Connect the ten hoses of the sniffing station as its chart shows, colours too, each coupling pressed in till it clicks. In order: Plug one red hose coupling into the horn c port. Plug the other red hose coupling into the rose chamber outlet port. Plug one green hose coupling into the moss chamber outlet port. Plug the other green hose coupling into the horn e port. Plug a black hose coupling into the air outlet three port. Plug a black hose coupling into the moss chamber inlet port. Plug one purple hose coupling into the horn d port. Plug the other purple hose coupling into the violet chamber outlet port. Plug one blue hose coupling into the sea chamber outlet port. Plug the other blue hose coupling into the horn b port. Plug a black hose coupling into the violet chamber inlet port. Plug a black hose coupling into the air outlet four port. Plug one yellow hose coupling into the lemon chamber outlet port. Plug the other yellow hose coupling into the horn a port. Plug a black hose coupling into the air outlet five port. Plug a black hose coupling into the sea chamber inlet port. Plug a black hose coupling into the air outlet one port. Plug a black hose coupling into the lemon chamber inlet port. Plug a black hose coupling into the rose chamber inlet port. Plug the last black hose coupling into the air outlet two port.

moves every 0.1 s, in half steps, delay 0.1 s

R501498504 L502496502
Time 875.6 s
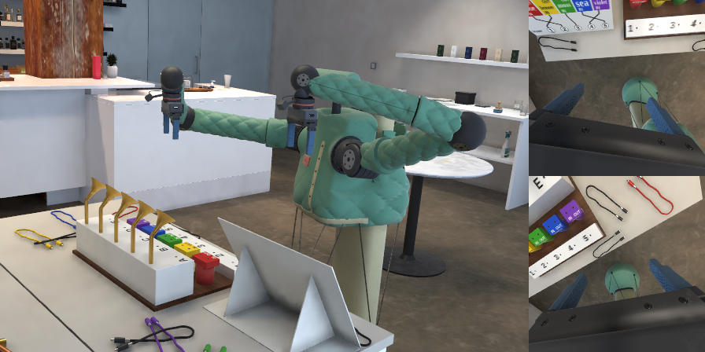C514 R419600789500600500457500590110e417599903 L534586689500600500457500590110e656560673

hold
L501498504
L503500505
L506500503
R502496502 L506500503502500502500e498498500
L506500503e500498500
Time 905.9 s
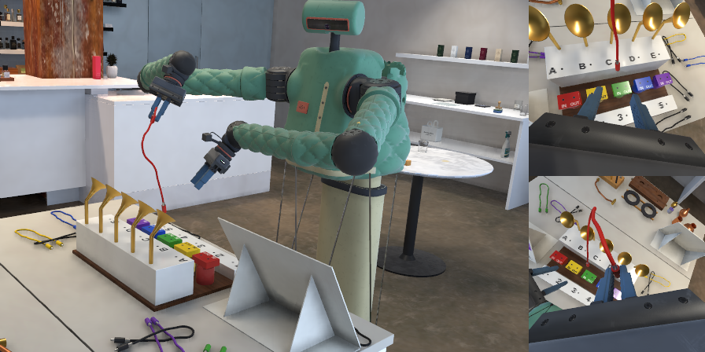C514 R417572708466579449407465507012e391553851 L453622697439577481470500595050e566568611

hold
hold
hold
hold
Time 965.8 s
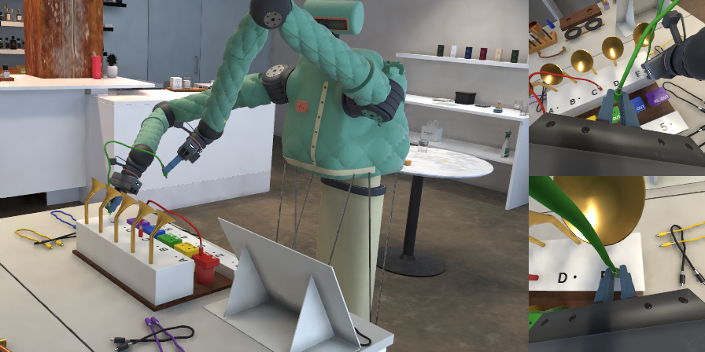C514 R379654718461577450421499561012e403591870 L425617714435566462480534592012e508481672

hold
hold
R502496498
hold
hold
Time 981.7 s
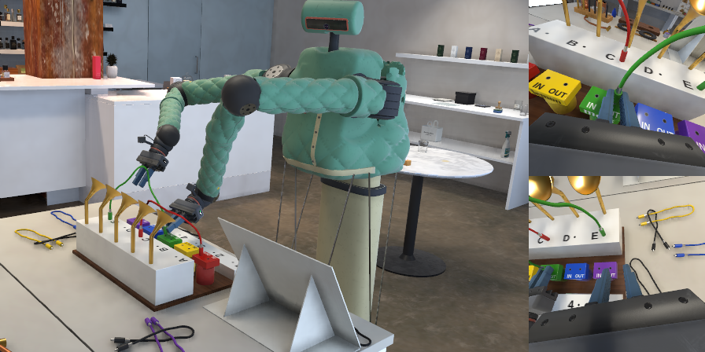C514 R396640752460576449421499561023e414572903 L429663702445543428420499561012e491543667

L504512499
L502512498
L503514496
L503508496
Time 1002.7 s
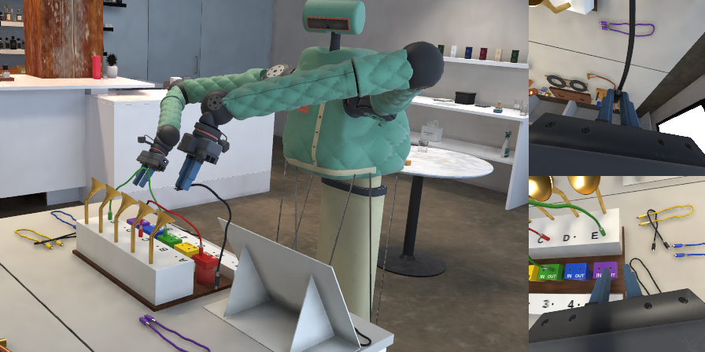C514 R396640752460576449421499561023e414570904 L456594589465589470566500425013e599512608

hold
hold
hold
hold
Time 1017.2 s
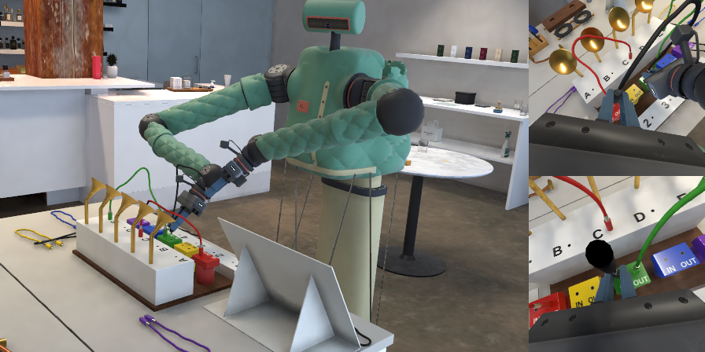C514 R435660695444574463446501584012e399598820 L465623676428568485513533593013e590539604

R500500502
hold
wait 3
R504498501 L504498503
hold
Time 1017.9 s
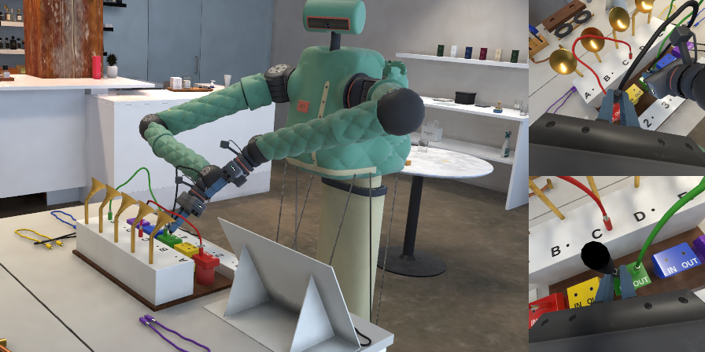C514 R434660695444574463446501584012e399598821 L465623676428568485513533593013e590539604

R502498500
hold
hold
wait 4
R501502504500500498500
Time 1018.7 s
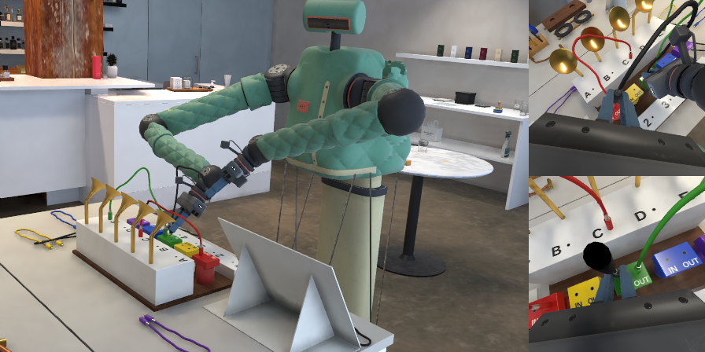C514 R434660695444574463446501584012e399598820 L465623676428568485513533593013e590539604

R501506504503502496500
R501510504503502494500
R502510502503500496500
R500510502
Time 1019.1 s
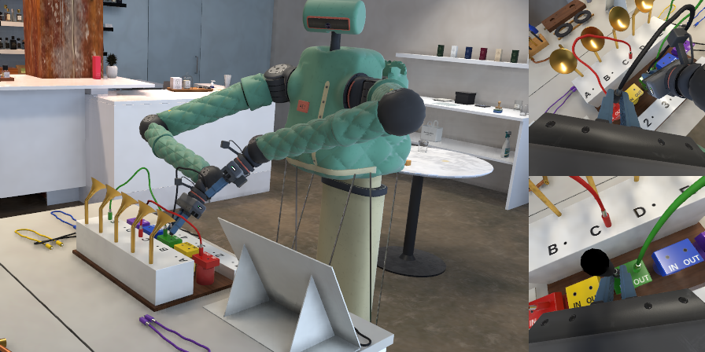C514 R435662695445576465447501585012e399598820 L465623676428568485513533593013e590539604

R502510502
R502508502
R502508502
R502510502
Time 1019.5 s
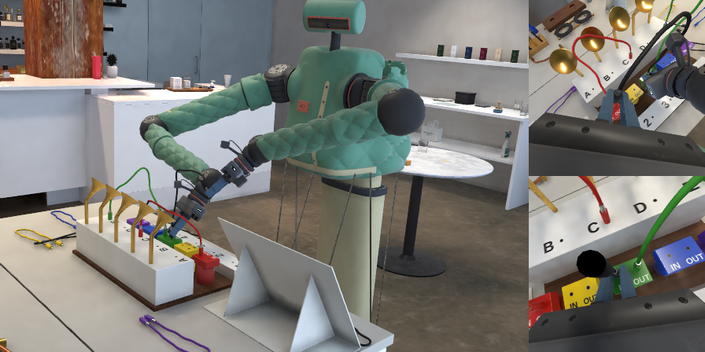C514 R435664695445576465447501585012e400599820 L465623676428568485513533593013e590539604

R502514502
R502516502
R500518502
R500510502
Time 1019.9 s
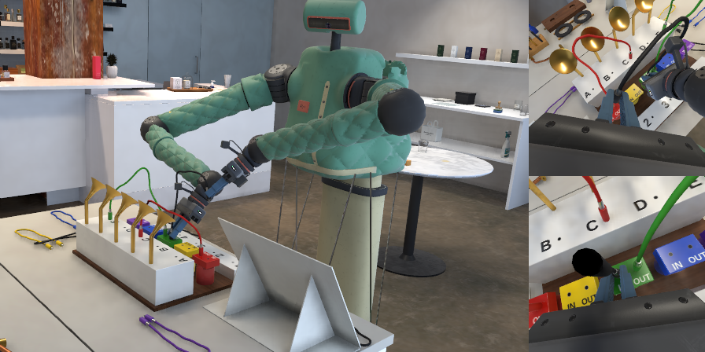C514 R435666695445576465447501585012e400600820 L465623676428568485513533593013e590539604

R502502502
R502498502
R502494502
R502496502 L502496502
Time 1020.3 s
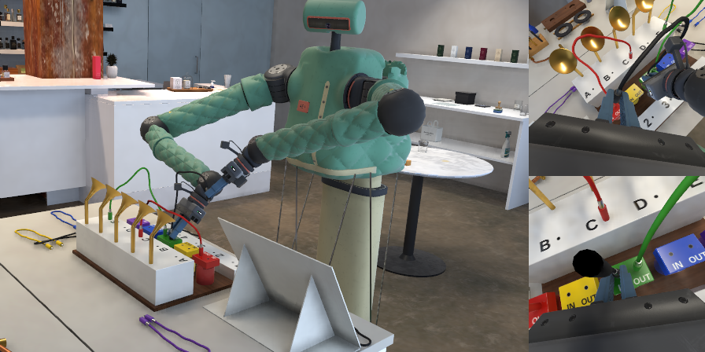C514 R435666695445576465447501585012e400600820 L465624676428568485513533593013e590539604

hold
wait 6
R502496502500500500515
R502496502500500500511
R502492502
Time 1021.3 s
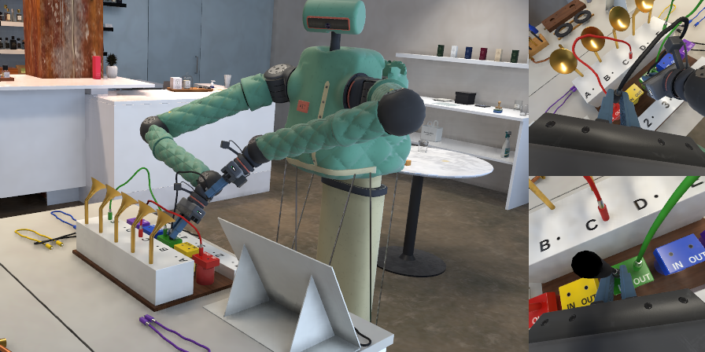C514 R435666695446576465447501585012e400600820 L465623676428568485513533593013e590539604

R504484503
R505476505
R507466507
R509458507
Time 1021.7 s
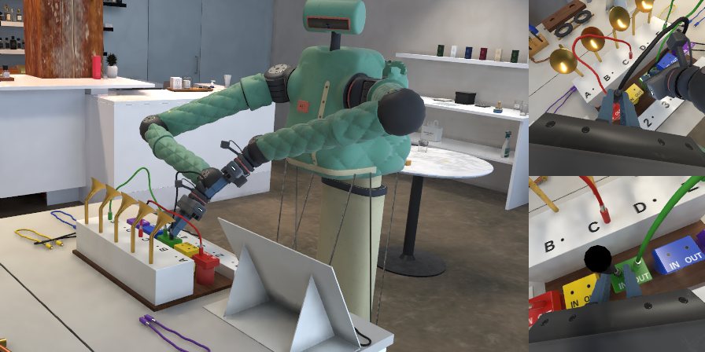C514 R435663696446576465447501585023e400599820 L465623676428568485513533593013e590539604

R513446510
R518438513
R522432517
R521432521 L501496504
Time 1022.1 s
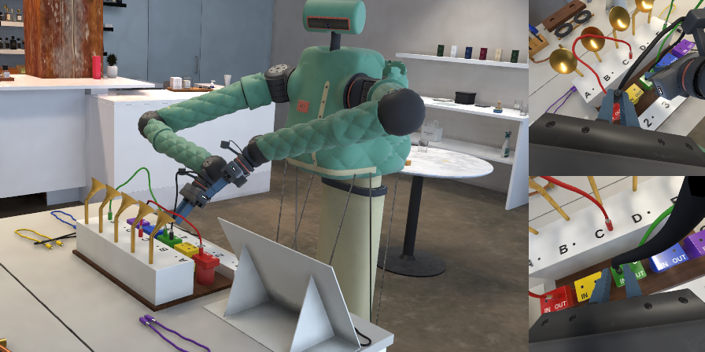C514 R438652698446576465447501585023e398595821 L465623676428568485513533593013e590539604

R512440532 L501496510498498502500
R496452544 L499496520496494501500
R472466559 L499496538492490503500
R452478568 L498496556489486505500
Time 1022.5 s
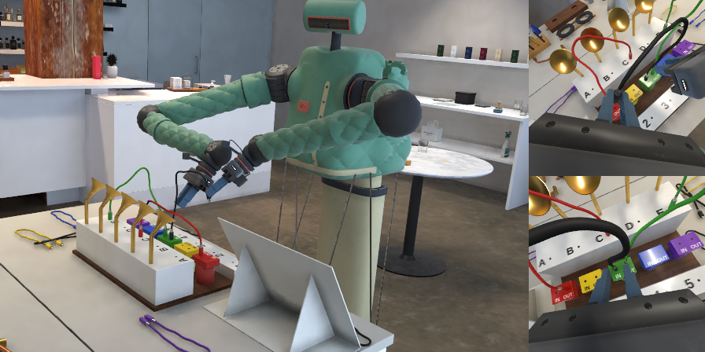C514 R439641705446576465447501585023e396590824 L465623678428567482510535593013e588540605

R439492576 L497498576489480507500e388534525
R430498581 L497496591489474507500
R426502583 L498496601491470509500
R424498580 L498494605494470511500
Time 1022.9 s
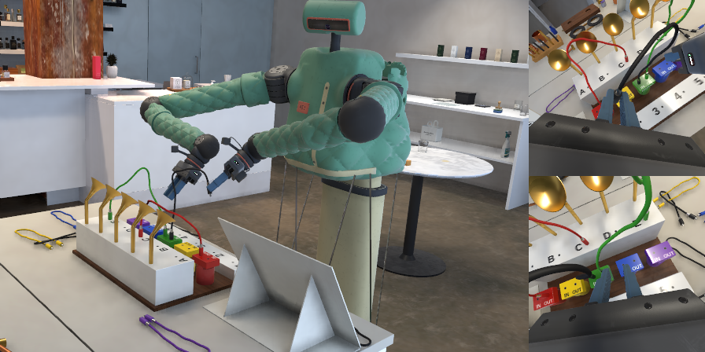C514 R426640720446576465447501585023e395584845 L465623694430563467495542591013e567546609

R431500577 L500500601498470514500
R433500573 L501504595502468516500e362558576
R435500572 L503516581505470519500e374528577
R435498572 L502530569509472519500e389510575
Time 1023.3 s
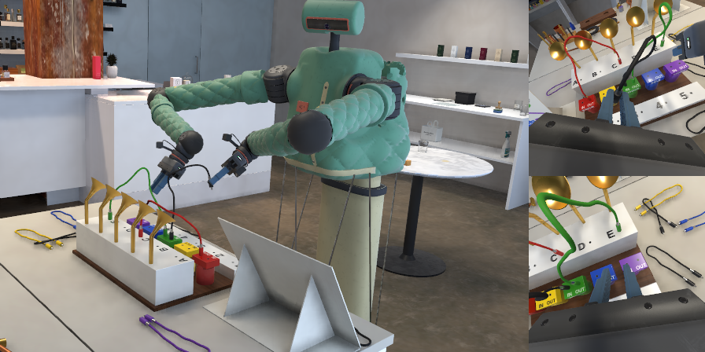C514 R411640736446576465447501585023e398576869 L464624714433556451471540587013e537559622

R443500563 L503550551513472520500e410510568
R452498552 L503564537517474521500e429514559
R467498536 L503572525519474521500e442516553
R481498522 L503574519521476521500e453520548
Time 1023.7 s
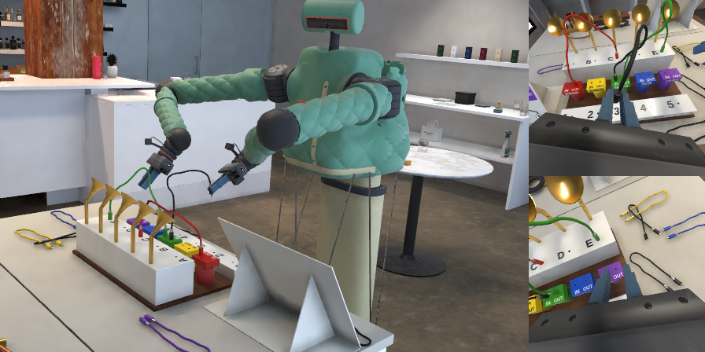C514 R399641748446576465446501584023e403569886 L464635724435551444450526582013e517561637

R495496509 L500570514521480521500e460514543
L495566509520482519500e460502541
L486560498516486514500e460482541
L478554487513490510500e463464535
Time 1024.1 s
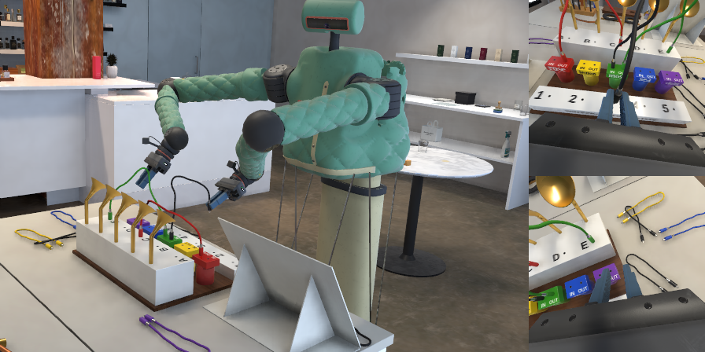C514 R397641750446576465447501584023e405568889 L462650726436550442436507576013e507564647

L471548478507494507500e463454537
L470542472e474464525
L472534472e491486509
L481528477e503504496
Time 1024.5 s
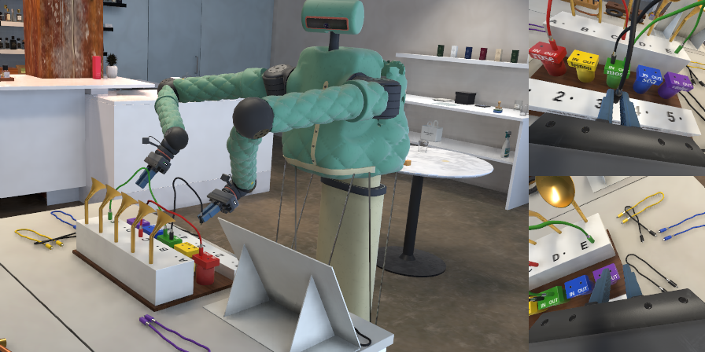C514 R397641750446576465447501585023e405568889 L456660721436550441433501574013e500557654

L488516484502500500500e502504498
L495508493e500502500
R502498500 L498504498e500504500
hold
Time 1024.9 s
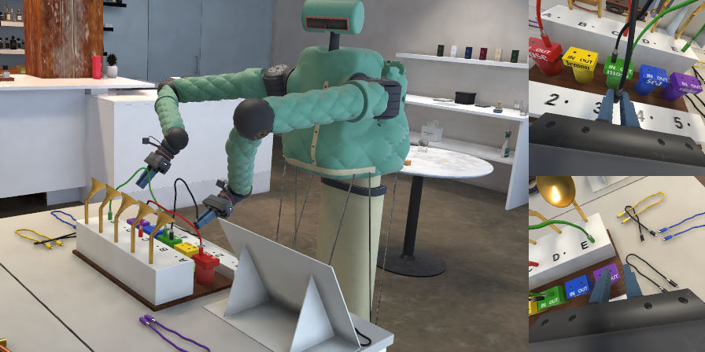C514 R397641750446576465447501585023e405568889 L453664719436550442433500574013e500557654

hold
hold
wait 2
R504496499
L504498499
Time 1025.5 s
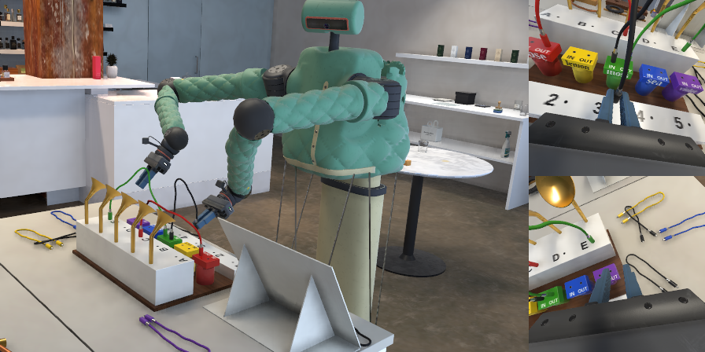C514 R397641750446576465447501585023e405568889 L453664719436550442433500574013e501557654

R504496499
hold
hold
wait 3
L504504501
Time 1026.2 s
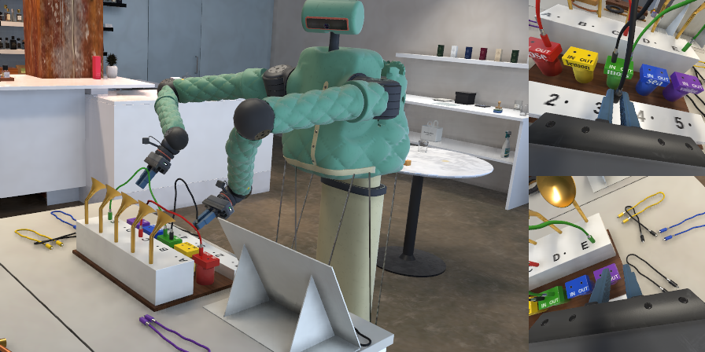C514 R397641750446576465447501585023e405568889 L453664718436550442433500574013e501557654

L504514501
L504526501
L502532500
L502530500
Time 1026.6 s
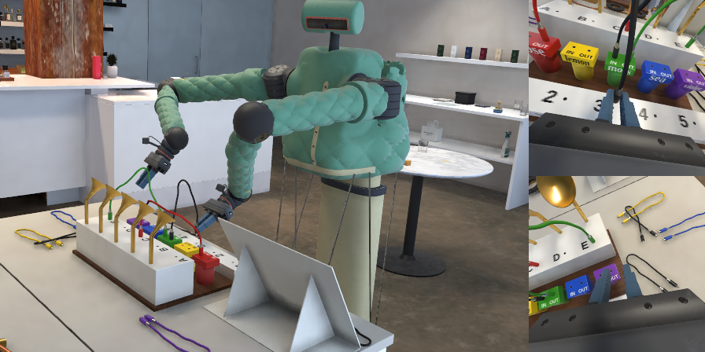C514 R397640750446576465447501585023e405568889 L453668718436550442433500574013e500560654

L504520501
L504510501
hold
hold
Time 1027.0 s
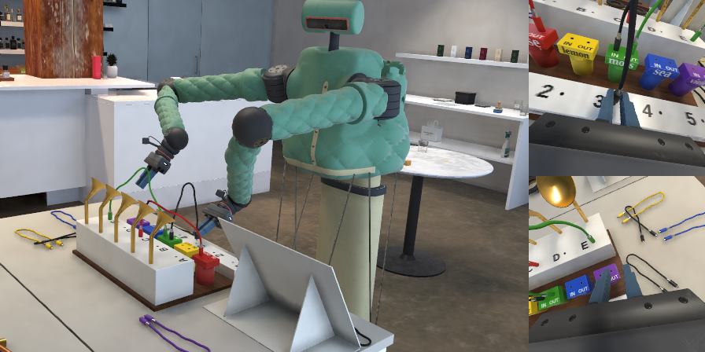C514 R397640750446576465447501585023e405568889 L453672719436550442433500574013e500563656

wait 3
L502500500502500498500
L502504498
L504506499
L504508501
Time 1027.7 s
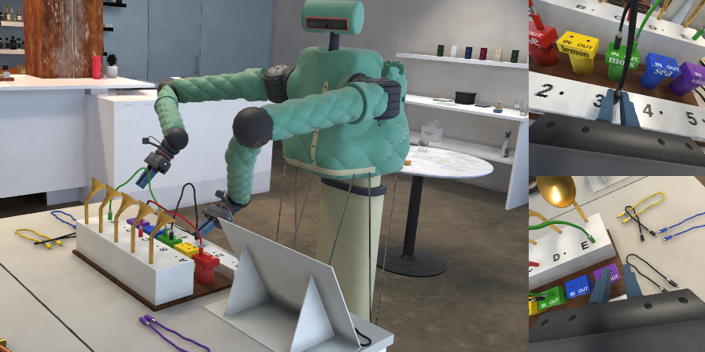C514 R397641750446576465447501585023e405568889 L453673718437551442433500574013e500563655

L502510500
L502510500
L504510501
L504510501
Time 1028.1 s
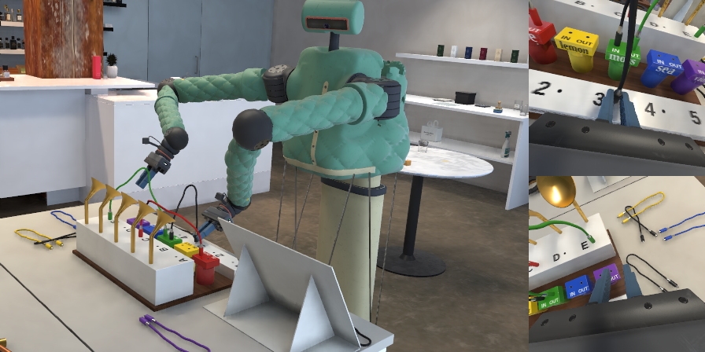C514 R397640750446576465447501585023e405568889 L453675718436551442433500574013e500565656

L504512501
L504514501
hold
L504502501
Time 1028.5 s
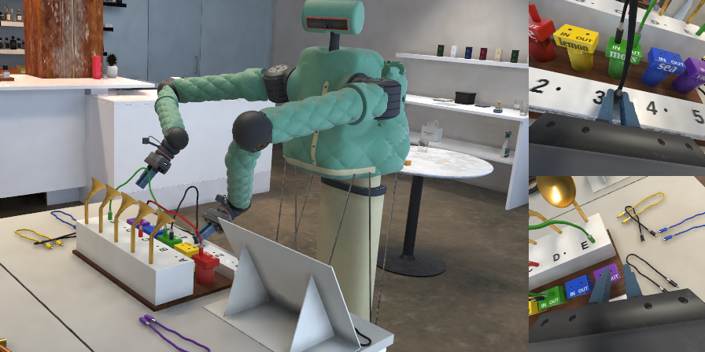C514 R397641750446576465447501585023e405568889 L453677718436550442433500574013e500566656

L504496501
L504492501
hold
L504494501
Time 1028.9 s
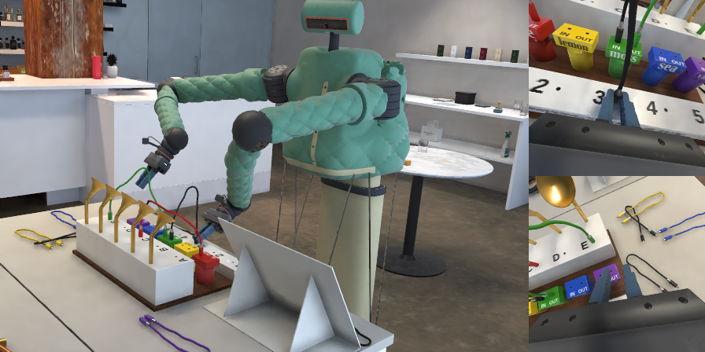C514 R397641750446577465447501585023e405568889 L453677718437552442433500574013e500566656

hold
hold
hold
hold
L504494501500500500514
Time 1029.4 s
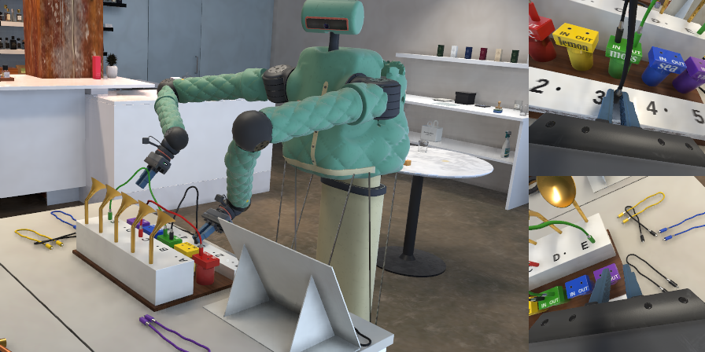C514 R397640750446576465447501585023e405568889 L453677718437552442433500574013e500566656

L506492501500500500510
L506490501
L506486503
L507478505
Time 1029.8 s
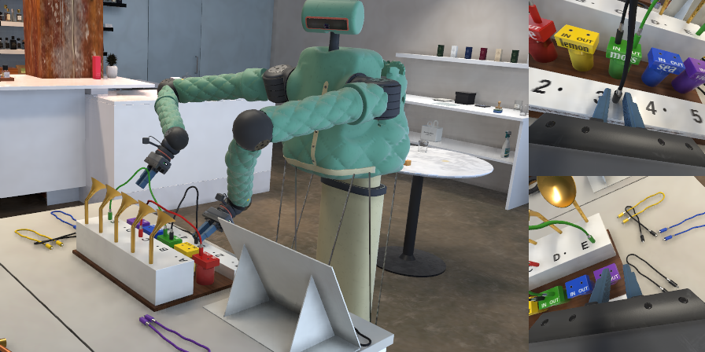C514 R398640750446576465447501585023e405568889 L454675719437552442433500574023e500565656

L509468507
L513458508
L515448510
L518442515e503474492
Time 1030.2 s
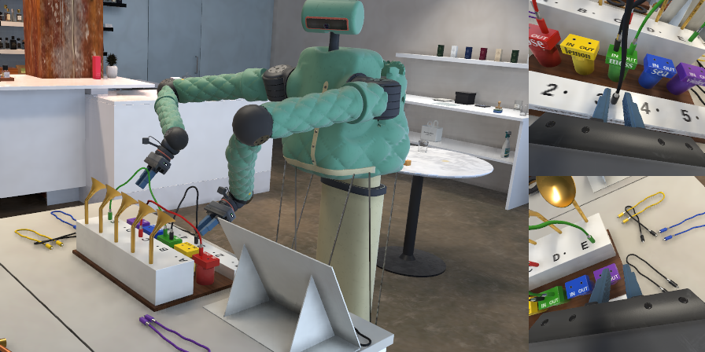C514 R397641750446576465447501585023e405568889 L455669720437552443433500574023e500562655

L524440519
L529442522
L533442527502500502500e491466507
L537442527504498503509e479444523
